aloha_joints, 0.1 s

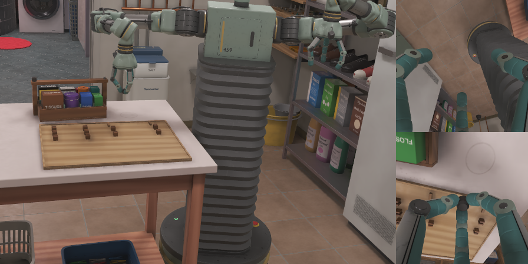R joints 111 106 -109 139 -131 116 84, 224 -444 1008, 1 1 -100, -4 100 1, 13, tips 0 -13 146, 14 8 146, -12 7 147. L joints 113 59 -79 119 -118 141 -58, 368 286 1214, 0 0 -100, 34 -94 0, 92, tips 0 53 146, 47 -27 147, -46 -27 147. Torso joints 434. Base. Camera 2229 -214 1648, -93 3 -37, 0 100 8
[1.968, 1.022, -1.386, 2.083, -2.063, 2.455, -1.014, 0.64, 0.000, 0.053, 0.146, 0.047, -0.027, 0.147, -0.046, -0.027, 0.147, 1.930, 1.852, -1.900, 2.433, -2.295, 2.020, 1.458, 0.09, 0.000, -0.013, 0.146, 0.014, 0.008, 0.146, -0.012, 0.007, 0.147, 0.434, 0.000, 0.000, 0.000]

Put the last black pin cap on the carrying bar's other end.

[1.968, 1.022, -1.386, 2.084, -2.064, 2.455, -1.013, 0.64, 0.000, 0.053, 0.146, 0.047, -0.027, 0.147, -0.047, -0.027, 0.147, 1.829, 2.003, -1.635, 2.366, -2.303, 2.205, 1.150, 0.00, 0.000, -0.003, 0.141, -0.001, 0.000, 0.138, 0.002, -0.001, 0.139, 0.434, 0.000, 0.000, 0.000]
